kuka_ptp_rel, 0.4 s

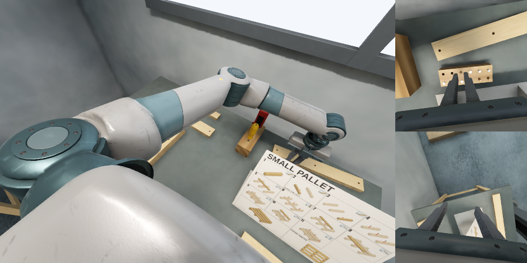R joints 109 90 -107 117 -89 91 -38, 423 -543 278, 0 0 -100, -91 40 0, 76. L joints 76 0 -99 74 79 -78 76, 598 -110 88, 0 0 -100, 0 -100 0, 16. Torso joints 773. Base. Head 37 54. Camera 113 41 729, 47 36 -81, 61 -80 0

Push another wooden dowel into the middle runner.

L: PTP_REL {A1 -2.38, A2 -0.66, A3 -0.88, A4 -2.31, A5 -1.68, A6 1.71, A7 -0.98}
